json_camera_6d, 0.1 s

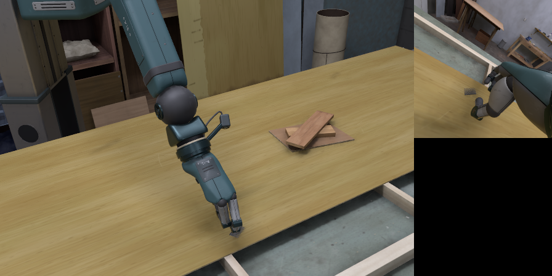R 39 157 786, 20 83 53, 36 44 -82, 25, tips 16 19 107, 16 75 108, 6 43 75. Camera 602, -4 -86 -51
{"arm": {"position": [0.039, 0.157, 0.786], "rotation": [0.913, -0.352, 0.206, 0.356, 0.441, -0.824], "gripper": 0.025, "thumb": [0.016, 0.019, 0.107], "index": [0.016, 0.075, 0.108], "middle": [0.006, 0.043, 0.075]}}

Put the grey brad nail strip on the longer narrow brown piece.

{"arm": {"position": [0.050, 0.165, 0.793], "rotation": [0.910, -0.354, 0.214, 0.364, 0.439, -0.821], "gripper": 0.025, "thumb": [0.016, 0.018, 0.106], "index": [0.016, 0.075, 0.108], "middle": [0.006, 0.043, 0.074]}}
